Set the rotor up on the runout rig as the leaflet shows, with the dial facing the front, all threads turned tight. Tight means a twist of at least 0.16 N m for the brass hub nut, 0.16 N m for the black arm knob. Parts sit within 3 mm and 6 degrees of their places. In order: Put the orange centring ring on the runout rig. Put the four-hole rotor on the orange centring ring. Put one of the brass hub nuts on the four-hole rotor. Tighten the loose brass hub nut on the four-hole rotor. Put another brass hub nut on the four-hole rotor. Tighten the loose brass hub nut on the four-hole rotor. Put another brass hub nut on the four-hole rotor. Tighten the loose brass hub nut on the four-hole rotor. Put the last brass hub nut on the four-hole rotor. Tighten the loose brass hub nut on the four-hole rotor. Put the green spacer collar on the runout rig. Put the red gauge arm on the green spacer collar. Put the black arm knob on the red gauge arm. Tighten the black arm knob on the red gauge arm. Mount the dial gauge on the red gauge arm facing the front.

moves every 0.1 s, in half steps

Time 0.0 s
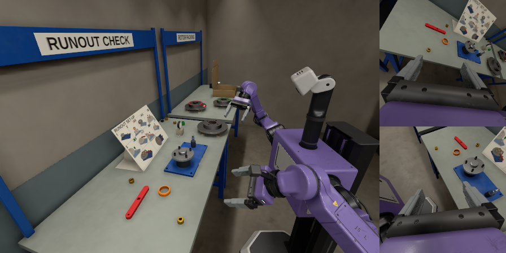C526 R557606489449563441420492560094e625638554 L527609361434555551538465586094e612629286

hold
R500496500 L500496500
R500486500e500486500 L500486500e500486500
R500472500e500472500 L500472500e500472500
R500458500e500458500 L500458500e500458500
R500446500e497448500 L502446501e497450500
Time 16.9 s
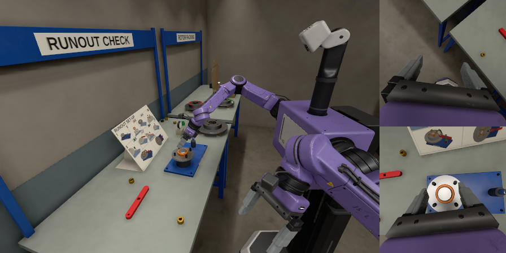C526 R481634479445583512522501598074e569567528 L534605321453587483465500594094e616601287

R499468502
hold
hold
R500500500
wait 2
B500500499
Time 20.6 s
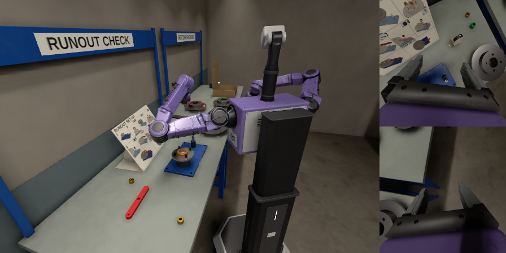C526 R625631619503583556600500495074e689565540 L479605539475587543586500551094e459601452

B516498447
B514498453
B513499459
L498500496 B511499465
B509499470
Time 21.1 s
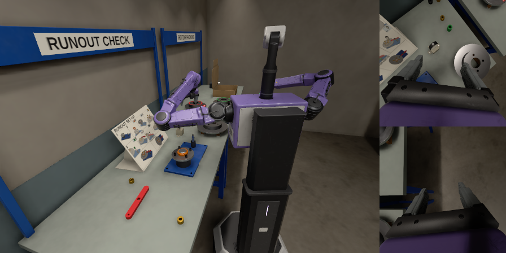C526 R651630619512583555597500478074e701565530 L494605565482587547593500536094e460601482

B507499476
R498498499500498500500 B505499483
R497500500 L498498499 B502499490
hold
hold
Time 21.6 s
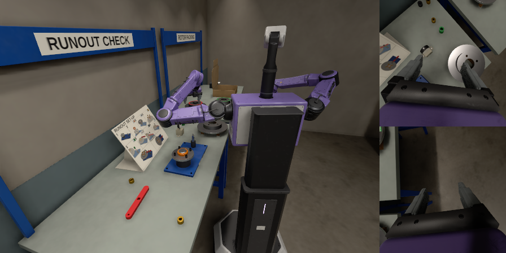C526 R659631618514583554596500474074e704565527 L499605572485587547595500531094e461601491

R498498499
L500500500
hold
hold
hold
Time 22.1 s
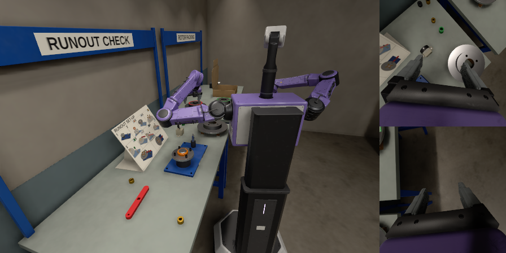C526 R659631618515583554596500473074e704565526 L499605572485587548595500530094e461601491

R482506493497496513460 L503514505491508489460 B500500500
R462514486492492528500 L505528512483516480460
R433528474489490538500 L508548525478522473460
R409538464487488539500 L508560533477522472480
R389544454489488538500 L507570538478522470500
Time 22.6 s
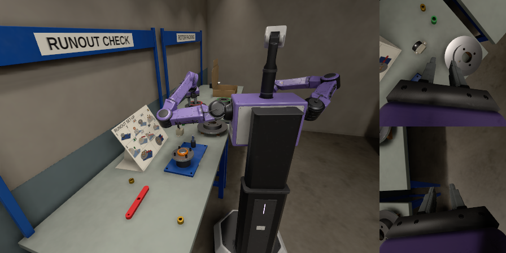C526 R649635613495587549596518478034e707570526 L501612575503593537597489520034e461602492

R380546452490488539500 L507570538479524469500
R377548450489488541500 L507570538481524467500
R377548450489488541500 L507568538481524467500
R377548450489488541500 L509568539483524467500
R377546450492488540500 L509568539485522466500
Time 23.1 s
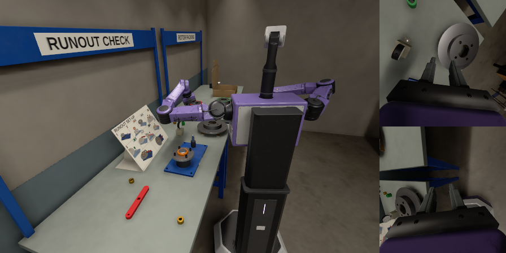C526 R621646602465585540588544484034e705579531 L502629584532593518594467505034e461597496

R377546450492488540500 L507568538485522466500
R378544448492488540500 L506566536486522464500
R378544448490488542500 L506566536489522464500
R378542448490488542500 L504566538489520464500
R383540449490488542500 L504566538490518465500
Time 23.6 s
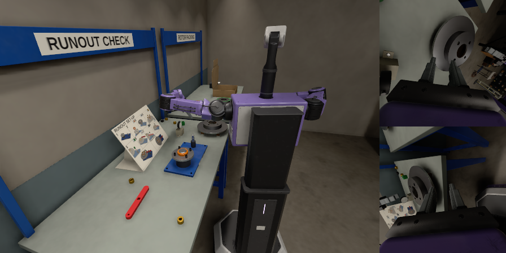C526 R593656591437572529572568487034e699593538 L504644592558581499581442495034e465583511

R392536454493490542500 L506566536492518464500
R414528462493490542500 L507568532493518462500
R438516473493490539500 L506568526493518459500
R468508485496494529500 L508556518493518459500
R488502495 L511542509494516461500
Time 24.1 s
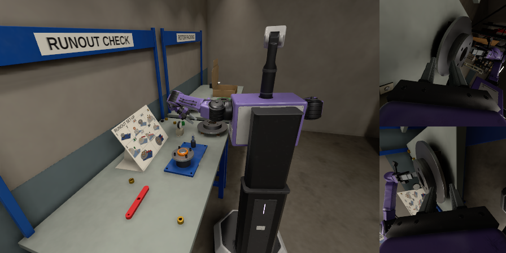C526 R575662583417552520550586488034e694609539 L504659599578560484559420490034e478589535

L509524502497510473500
hold
hold
hold
hold
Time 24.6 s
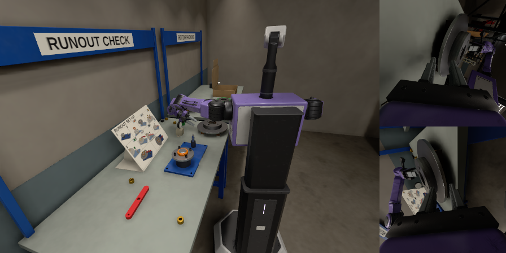C526 R575662583416550520548587488034e694610538 L505662600584550479549413488034e483596540

R490508505 L508508499
R479516509501500498500 L520516496
R465522510 L531522492501498498500
R461524509 L536524492
R464522508 L533520492
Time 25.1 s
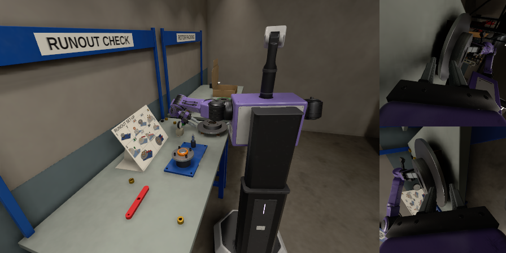C526 R570665584416550520549587488034e689612541 L510665599585550480548413488034e482596539

R471518506 L528516492
R482512506 L517510496
hold
hold
R500498500500500500478 L501500498500500500478
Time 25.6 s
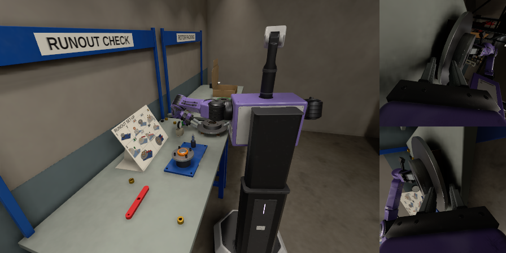C526 R566668586416550520549586488034e684613542 L514668598585550481548413488034e481596539

hold
L500500500
R503502500
hold
R497502500 L504500498500500503490
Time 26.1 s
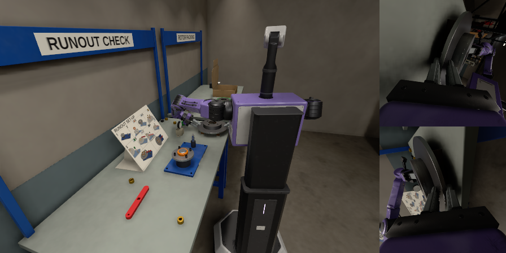C526 R565667586415548520547588489022e685615542 L514667598585548480547412489020e481596539

R493500502 L510498498
R493492502 L510490498
R493478502 L510476498
R493452502 L510450498
R493420502 L510418498
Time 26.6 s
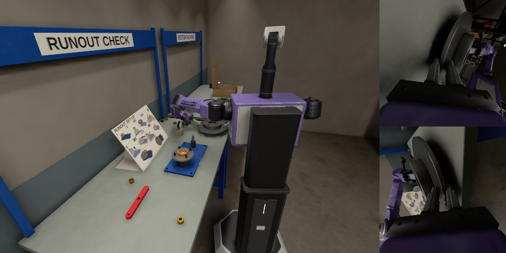C526 R565666586415550520548587487022e685613542 L514666598585549480548413490020e480594537

R494390500 L512392495
R497380495503498497500 L515380489
R499376489501496498500 L516378482503500500500
R500382482503494500500 L516382469503496500500
R505400467503488500500 L517402446503490500500
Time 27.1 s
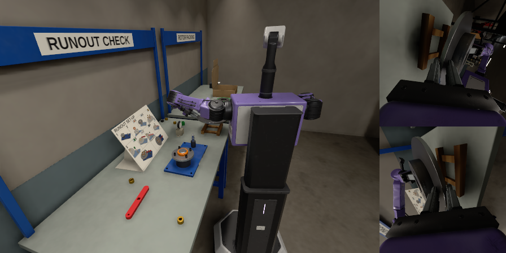C526 R566644585416551518549586488022e689601543 L514644596584550481549414490020e473584528

R508422457503484500500 L520424428501486498500
R507448456503486500500 L523450430501488498500
R505466467503490500500 L522466447503492497500
R500480482 L519478469
hold
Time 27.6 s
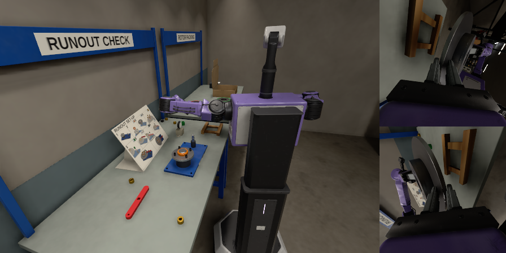C526 R569636577414551511550586493022e693599541 L516636584586550490550413494020e463588508

hold
hold
hold
hold
B500500505
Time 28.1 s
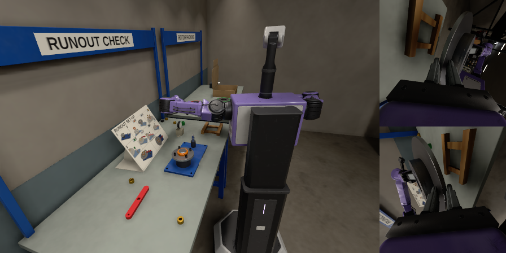C526 R568636578414551510550586493022e694599541 L516636584586550490550413495020e463588508

B499500514
B499500525
R490482494 B499500534
R488482492503500500500 L509482489 B499500543
B498500552
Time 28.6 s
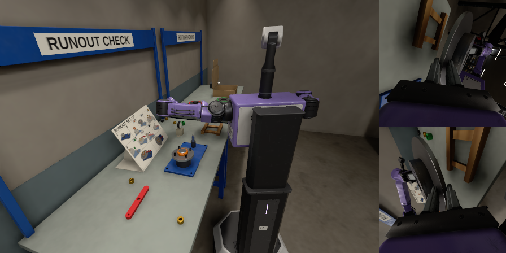C526 R558636574414551502551586498022e686599550 L505636576587550498550413499020e460588494

B498500560
L514482493 B498500566
L514482493 B498500571
B497500576
R494482492 B497500580
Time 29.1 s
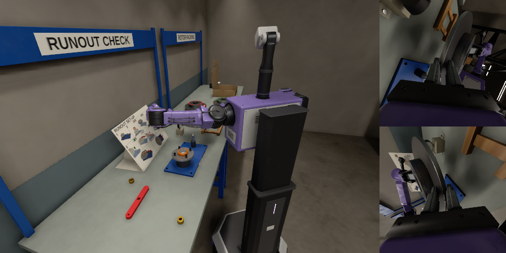C526 R532636561416550480549586510022e662599569 L480636549584550520548413512020e457588459

B497500582
B497500582
L517482499 B497500582
B498500580
B498500577
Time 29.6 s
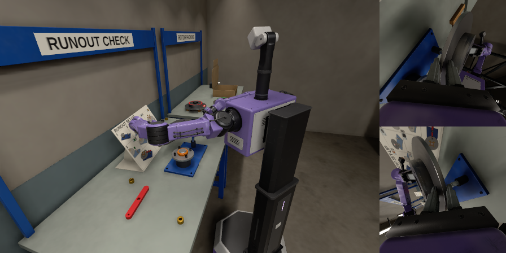C526 R506636536426551456544586525022e628599583 L460636509575550544543413526020e466589416

B498500572
B497500567
R500482494 B498500561
R501482496502500501500 B498500554
L516482509 B499500545
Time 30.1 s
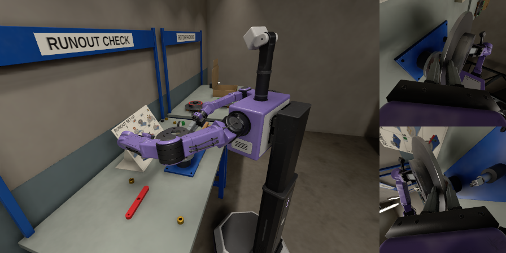C526 R492636511439551439537586535022e599599587 L454636474562550561535413535020e481589386

B499500536
L514482512 B499500527
B499500517
R503482497 L515482513
hold
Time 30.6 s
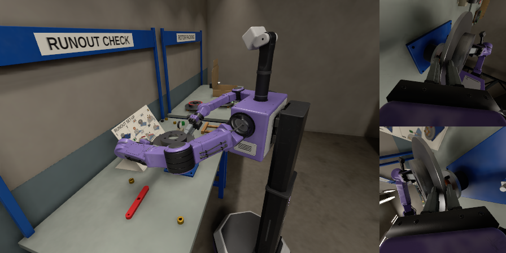C526 R488636502444551434534586538022e588599586 L454636462556550566532413538020e489588376

R501482496
L513482509
hold
hold
R506486490502498501500 L524486502502500501500
